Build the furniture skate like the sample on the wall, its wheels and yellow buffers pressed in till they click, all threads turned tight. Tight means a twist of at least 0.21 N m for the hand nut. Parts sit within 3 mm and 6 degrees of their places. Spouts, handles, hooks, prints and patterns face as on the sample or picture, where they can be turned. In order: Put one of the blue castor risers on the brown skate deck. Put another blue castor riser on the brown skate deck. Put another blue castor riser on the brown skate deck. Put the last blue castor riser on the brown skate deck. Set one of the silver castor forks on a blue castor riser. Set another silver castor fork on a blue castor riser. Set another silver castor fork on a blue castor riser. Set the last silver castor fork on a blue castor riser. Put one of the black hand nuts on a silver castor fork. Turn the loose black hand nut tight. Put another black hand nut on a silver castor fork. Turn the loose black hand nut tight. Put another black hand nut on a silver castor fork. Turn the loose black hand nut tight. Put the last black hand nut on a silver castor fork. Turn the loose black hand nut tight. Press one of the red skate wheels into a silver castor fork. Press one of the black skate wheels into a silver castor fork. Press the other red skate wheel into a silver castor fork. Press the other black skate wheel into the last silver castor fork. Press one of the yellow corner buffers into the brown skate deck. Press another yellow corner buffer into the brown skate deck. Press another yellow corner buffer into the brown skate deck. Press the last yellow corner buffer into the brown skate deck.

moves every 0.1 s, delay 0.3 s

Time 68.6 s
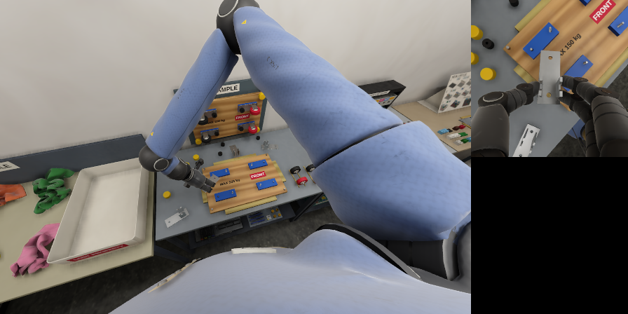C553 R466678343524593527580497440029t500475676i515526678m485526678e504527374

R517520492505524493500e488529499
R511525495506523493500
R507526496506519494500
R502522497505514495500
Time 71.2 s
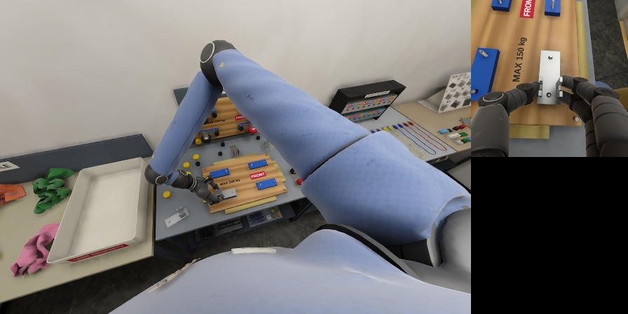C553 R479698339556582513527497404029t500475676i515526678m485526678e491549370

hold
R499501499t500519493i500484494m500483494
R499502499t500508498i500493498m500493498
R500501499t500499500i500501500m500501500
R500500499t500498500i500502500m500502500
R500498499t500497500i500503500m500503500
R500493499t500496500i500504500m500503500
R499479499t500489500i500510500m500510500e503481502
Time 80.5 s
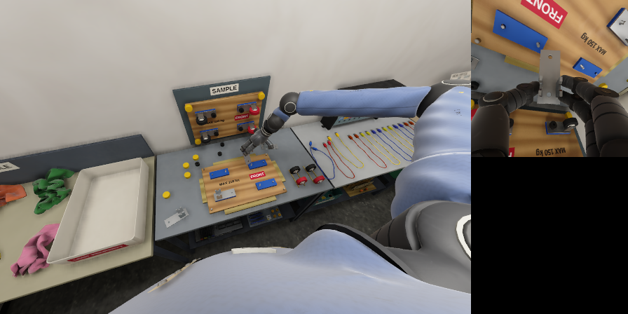C553 R521674395460591513425476438029t500475676i515526678m485526678e652565347

R515509501481528504500
R515509501481528504500e507504492
R515509501481528504500
R515509501481528503500
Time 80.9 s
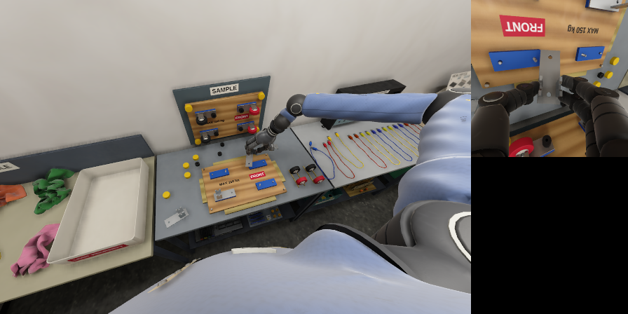C553 R527678395457590506411458484029t500474676i515526678m485526678e656569342

R515508501480528502500
R515509500480528502500
R514509501480527501500
R513510501479527500500e501507497
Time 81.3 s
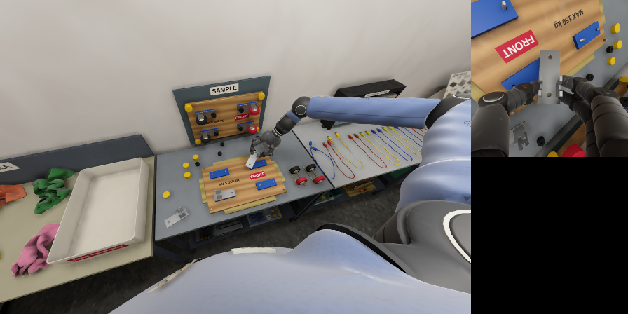C553 R534683396453588499417456535029t500474676i515526678m485526678e659571339

R511510501480527500500e499505500
R510511501480526500500
R507510500483522499500
R503507499488516499500
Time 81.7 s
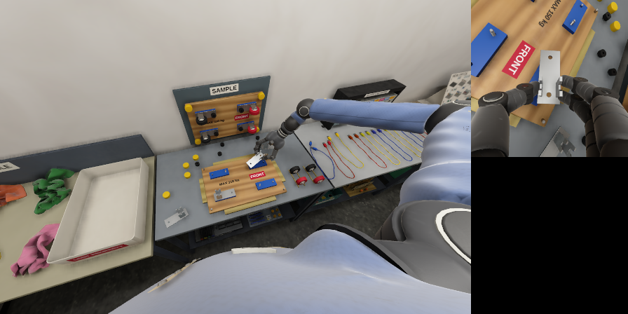C553 R540688397450586492441473576029t500475676i515526678m485526678e660574337

R501503499493509500500
R500501499497503500500
R499498499
R499498499500500500500
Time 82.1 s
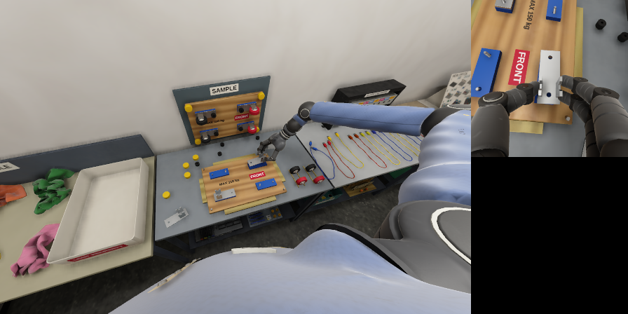C553 R543693397447584487470496595029t500475676i515526678m485526678e659577336

R499498499
R500498498
R501499497500501501500
R502501496
R502503497501501501500
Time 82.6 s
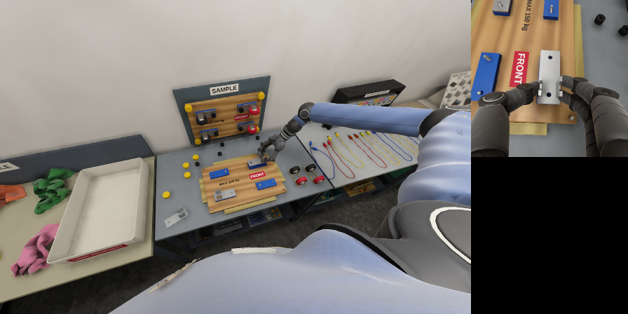C553 R544693397447584486473499596029t500475676i515526678m485526678e659578337

R501504498
R500504498
R499503499
R499503499
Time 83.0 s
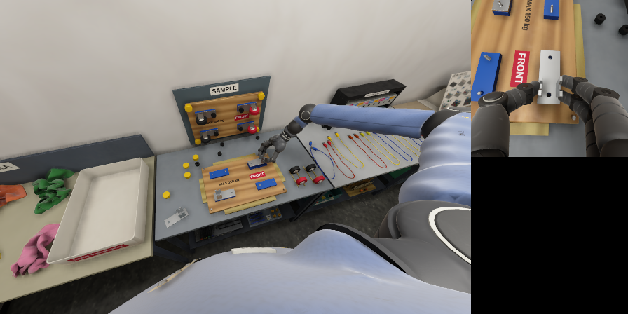C553 R544695397446583487474498597029t500475676i515526678m485526678e660578335

R500504499
R500504499
R499503499
R499502499
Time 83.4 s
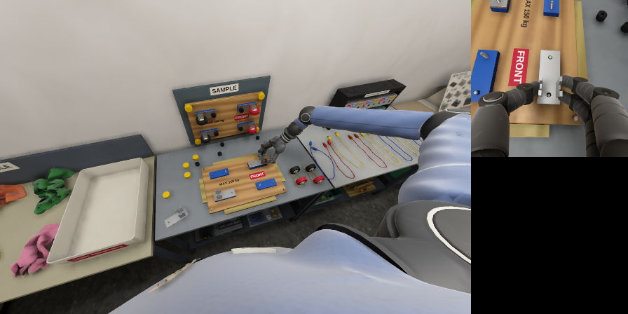C553 R544697396446583487474498597029t500475676i515526678m485526678e660579335

hold
R499499498
hold
hold
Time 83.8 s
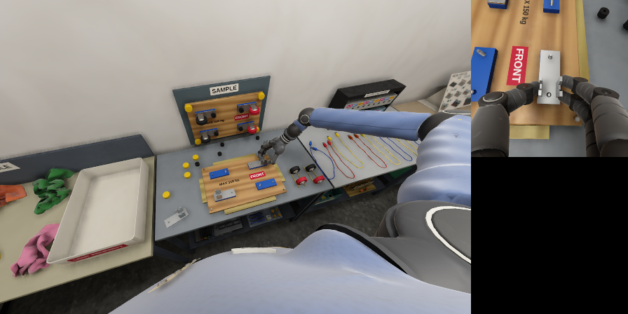C553 R544699397446583487474498597029t500475676i515526678m485526678e660580335

R499500499t500513496i500488497m500489497
Rt500501500i500499500m500499500
Rt500499500i500501500m500501500
R499499499t500498500i500503500m500503500
R499497498t500497500i500504500m500504500
R499492498t500493500i500507500m500507500
R499478499t500486500i500512500m500512500
R500464502t500489500m500510500e505485499
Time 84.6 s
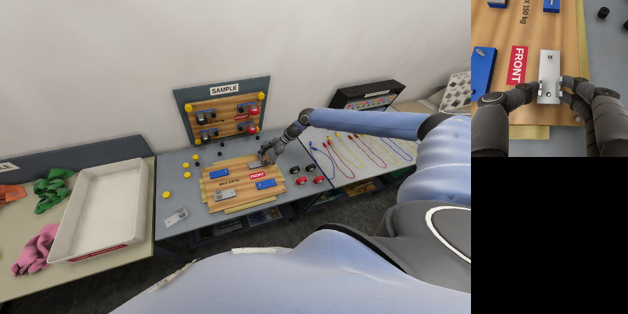C553 R544700397446583487474498597033t500472677i515528678m485528678e659581335

R504460514500502501500e504485500
R508467528499505502500e500490503
R511485541498507503500t500499500e494499507
R513501549498508504500e488505513
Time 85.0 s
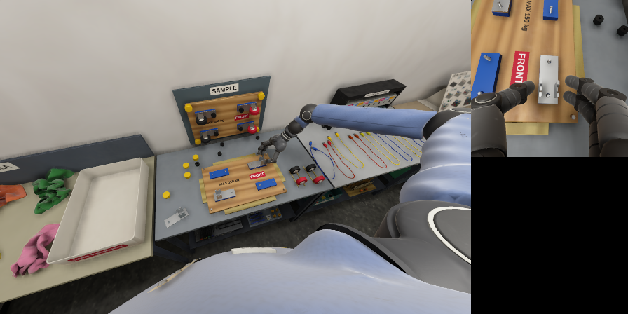C553 R544691397446583488474498597055t500461677i515538679m485538678e661577334

R514507552499508504500
R514508551500508504500
R512514544500508503500
R511521537500507503500
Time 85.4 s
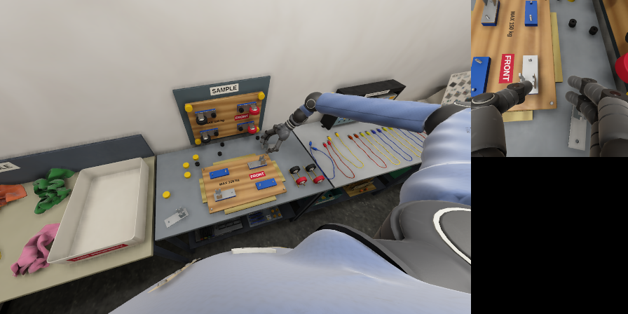C553 R549684414441580491484499599059t500459677i515541679m485540678e659575337

R506523522500504502500
R502521509
R500512501501501499500
R500503498
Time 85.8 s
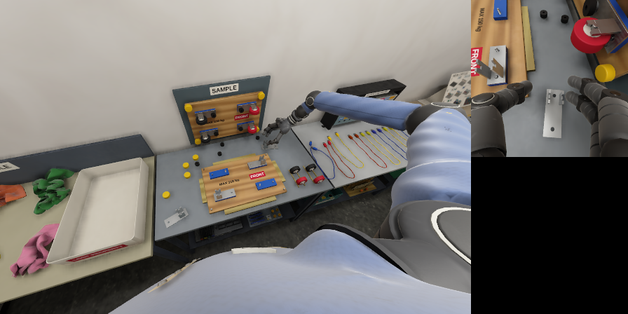C553 R555690434436577496494500600060t500458677i515541679m485540678e652580343

Re498499502
hold
R499499499
hold
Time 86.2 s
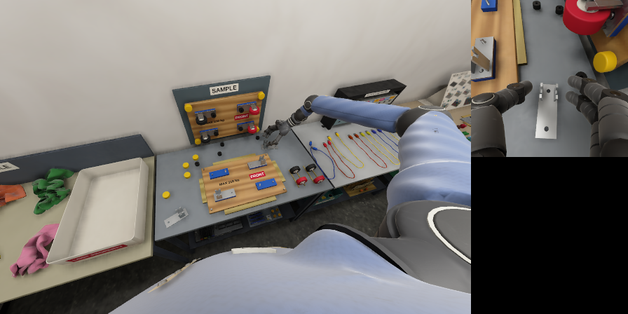C553 R556697437436577497496500600060t500458677i515541679m485540678e650583344

hold
R499504499t500505500i500494500m500495500
R499511499
R499516499t500505500m500495500
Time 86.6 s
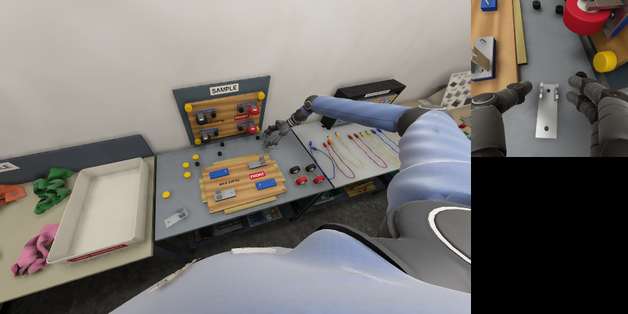C553 R556697437436577497496500600060t500458677i515541679m485540678e650583345

R499516499t500501500i500498500m500499500
R499515499t500507499i500494499m500494499
R500513498t500502500i500497500m500497500
R499506498t500509498i500492498m500492498
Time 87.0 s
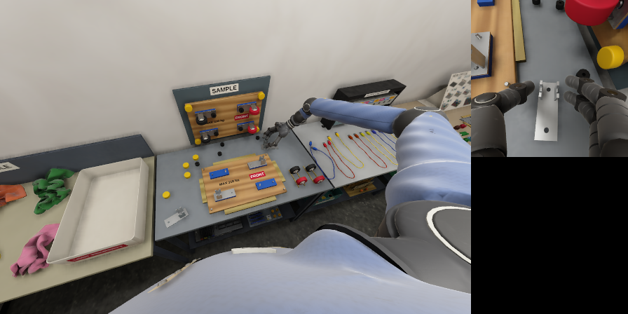C553 R556702437436577497496500600051t500463677i515536679m485536678e648585345

R499500499t500499500i500501500m500499500
Ri500501500m500501500
hold
Rt500503500i500496500m500497500
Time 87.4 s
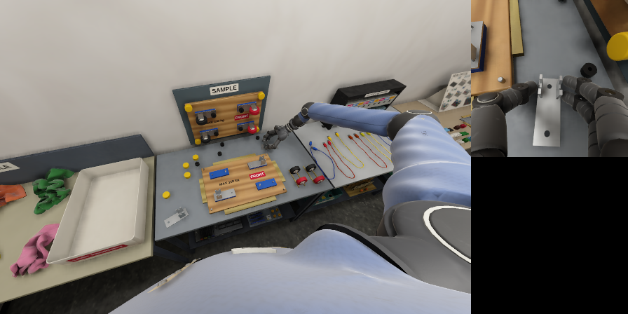C553 R556707437436577497496500600042t500467676i515531678m485532678e646588346

Rt500511500i500488500m500489500
hold
Rt500503500i500498500m500498500
Rt500506497i500495497m500497498
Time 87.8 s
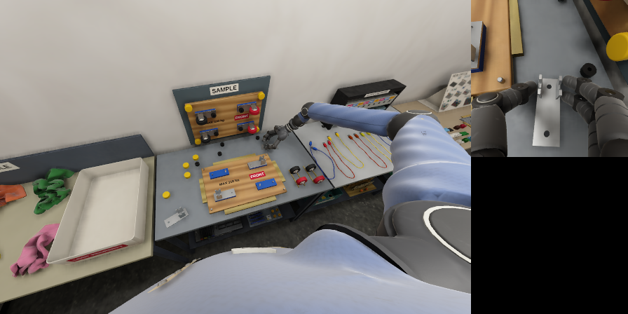C553 R556707437436577497496500600042t500467676i515531678m485532678e646588346

Rt500516494i500488495m500490496
Rt500522491i500482493m500484494
Ri500483494
Rt500522492i500481494m500482495
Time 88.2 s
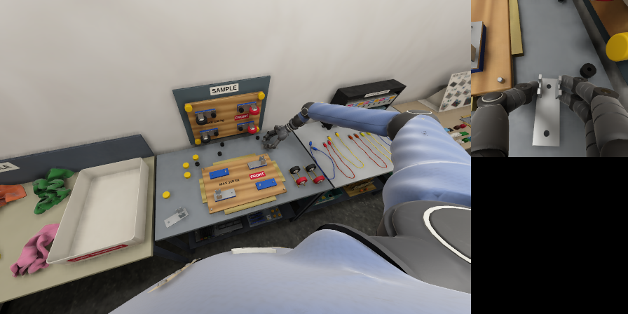C553 R556707437436577497496500600032t500472677i515526678m485527678e646588346

R499491498
R498482496e504491498
R496472491t500522491m500483494e509487496
R493465485500499500500e512487493
R489461477500498500500e515486490
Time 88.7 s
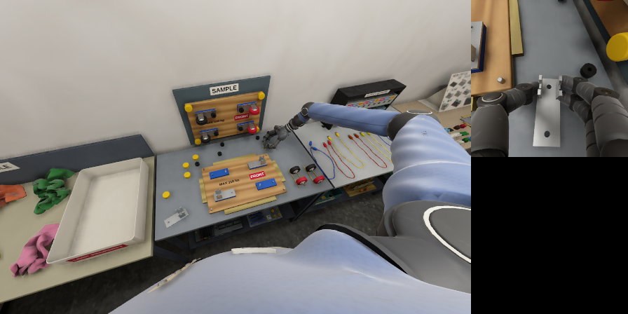C553 R556707436436577497496500600029t500474676i515525677m485525678e647588345

R485460470500497500500e516485488
R477465464500497500500e514488489
R470472463500496500500e509492492
R463481464499496500500e501499499
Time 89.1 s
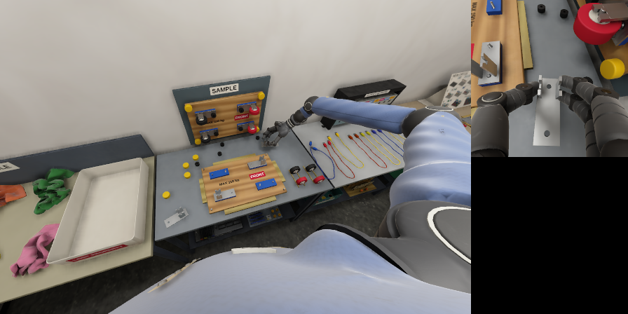C553 R553693431436577497495499600029t500474676i515525678m485525678e653581341

R457488466499496501500e495503505
R453496468500496501500
R452500470500496500500
R452503471500497500500
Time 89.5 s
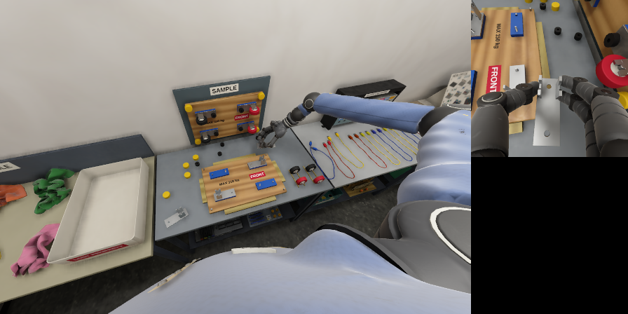C553 R541681416437577495490499600029t500474676i515525678m485525678e658577338

R451506472500497500500e481513515
R452506473500497500500e479513516
R451505474500497500500e477513517
R451506473500497501500e476516516
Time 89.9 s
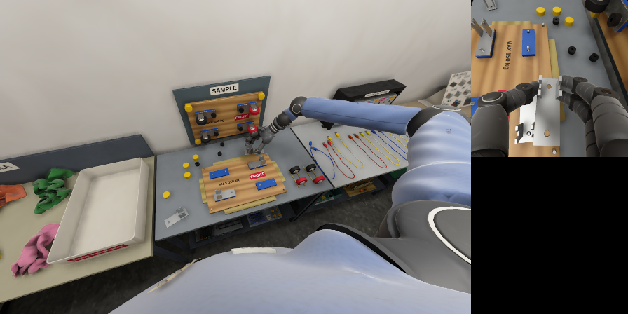C553 R520682402437577491485499599029t500474676i515525678m485525678e653582341

R451506473500497501500e474517516
R452507473500497500500e472517516
R452508473500497500500e470517516
R454510474501497500500e469518515
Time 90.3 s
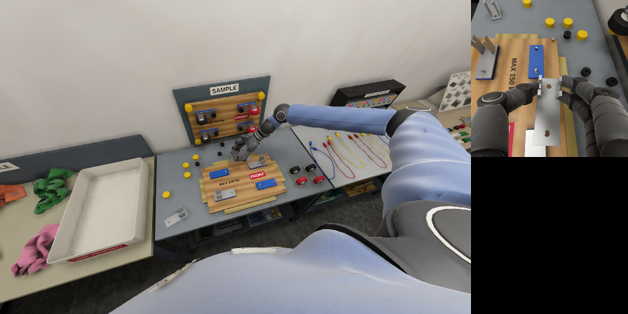C553 R499685391437577488481499598029t500474676i515525678m485525678e644587349

R458510476501497500500e471517513
R469510482500498500500e477514509
R481510489500498500500
R491505495
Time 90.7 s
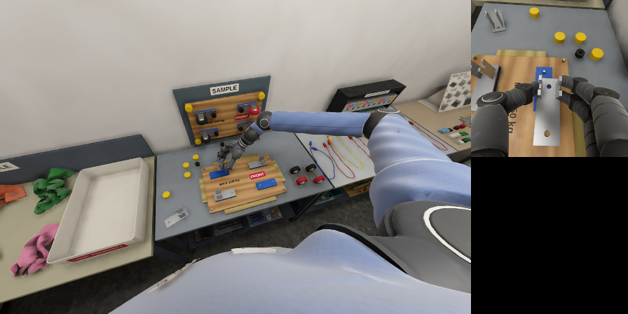C553 R479689380438577485476499597029t500474676i515525678m485525678e631595356

hold
R500498499
hold
hold
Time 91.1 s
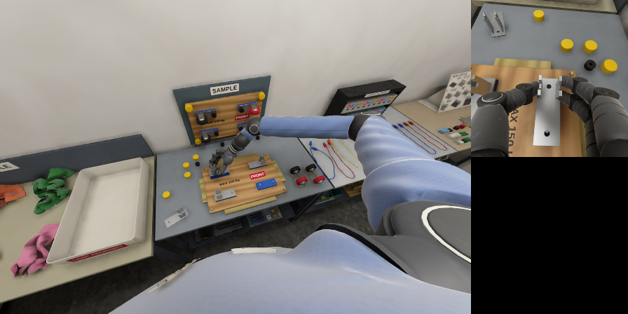C553 R469694375438577483473499596029t500474676i515525678m485525678e623599359

R498500498501501499500
R497502498502501498500
R498503498
R499503499
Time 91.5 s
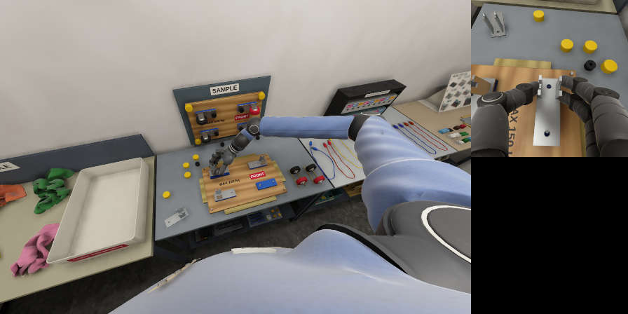C553 R469694375438577484473499596029t500474676i515525678m485525678e623599359

R500504499500500499500
R499504499
R499504499
R499504499
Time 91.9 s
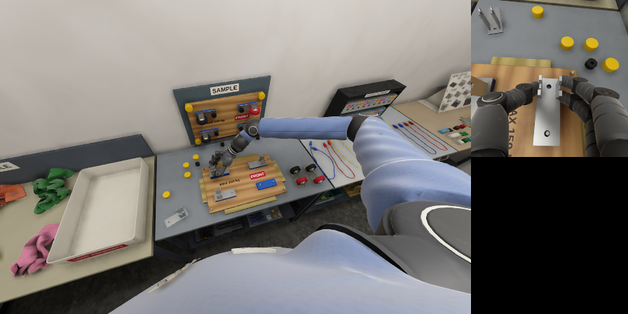C553 R469696374439578485474498597029t500474676i515525678m485525678e622600359

R500504499
R500504499
R500503499
hold
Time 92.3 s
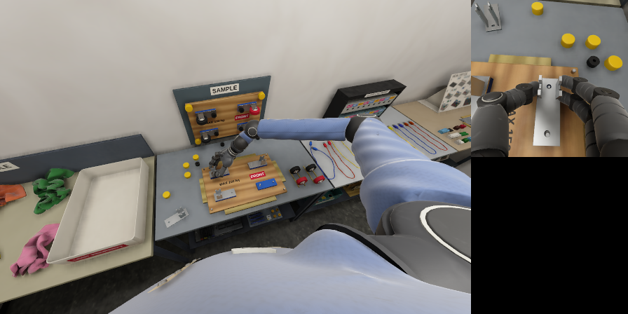C553 R469699375439578485474498596029t500474676i515525678m485525678e621602359

hold
R499501498t500511496i500491497m500491497
Rt500499500i500499500m500499500
Rt500498500i500501500m500501500
R500500499t500497500i500502500m500502500
R499498498t500497500i500504500m500504500
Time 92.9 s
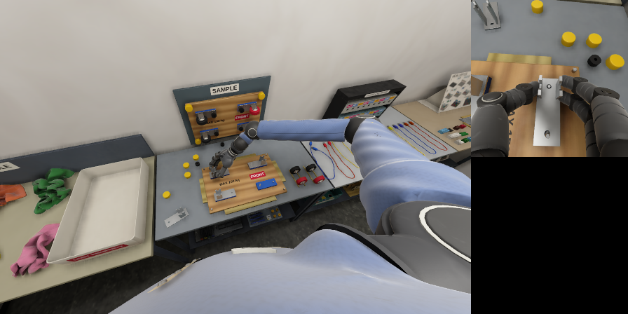C553 R469700375439578485474498597029t500474675i515526678m485526678e621602359

R499493499t500492500i500509500m500509500
R499478499t500488501i500512500m500512500e504488503
R498464497e505481505
R490460486501498499500m500506500
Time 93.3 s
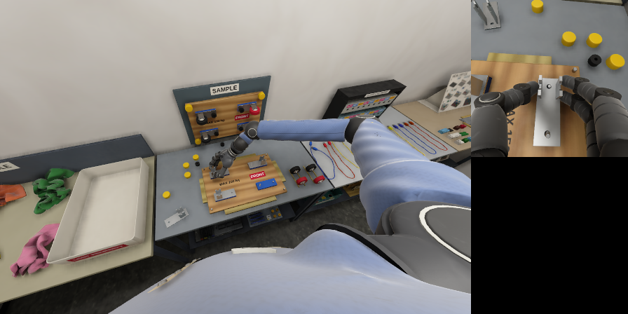C553 R469700374440578485474498597037t500470676i515529678m485529678e621602359

R482468472500495498500
R473484462500493498500
R469500456501493498500e471507512
R469507454501493497500
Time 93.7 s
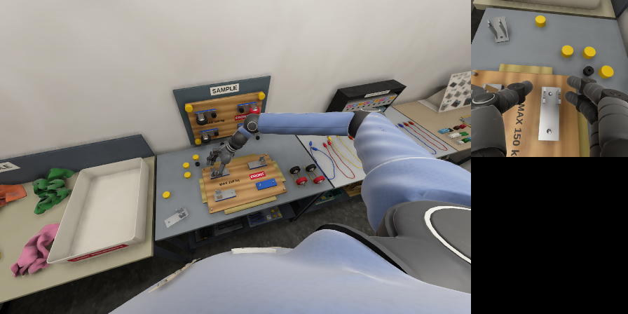C553 R466686371440579485472498596058t500459677i515540678m485540678e622597361

R469507454500492497500
R469507453500492498500
R469508454501493498500e461512509
R469508454500493498500e459511509
